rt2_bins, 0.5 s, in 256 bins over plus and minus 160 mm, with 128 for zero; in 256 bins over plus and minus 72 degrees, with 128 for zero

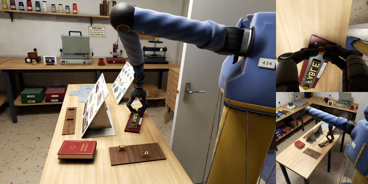R 78 -720 34, -1 0 -100, -54 84 1, 13, tips 0 -21 159, 15 15 161, -15 13 161. Base. Camera 1183 -284 624, -87 -35 -35, -39 92 6

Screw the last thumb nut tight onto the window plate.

0 129 128 129 128 128 125 255 128 128 128 128 128 128 128 128 128 128 128 128
